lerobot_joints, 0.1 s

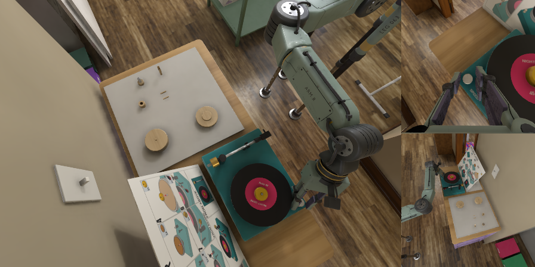R joints 23 99 -84 82 82 -70 -146, 885 247 71, 45 25 -86, 48 -88 -1, 31. Torso joints 617. Base. Camera 1047 31 683, -19 -22 -96, -67 75 -4
{"j1.pos": 22.9, "j2.pos": 98.8, "j3.pos": -84.3, "j4.pos": 82.1, "j5.pos": 81.9, "j6.pos": -70.5, "j7.pos": -146.4, "grip.pos": 26, "t1.pos": 617.3, "forward.pos": 0.0, "left.pos": 0.0, "turn_left.pos": 0.0}

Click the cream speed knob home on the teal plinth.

{"j1.pos": 22.9, "j2.pos": 99.0, "j3.pos": -84.1, "j4.pos": 81.9, "j5.pos": 82.1, "j6.pos": -70.7, "j7.pos": -146.5, "grip.pos": 26, "t1.pos": 617.3, "forward.pos": 0.0, "left.pos": 0.1, "turn_left.pos": 0.0}
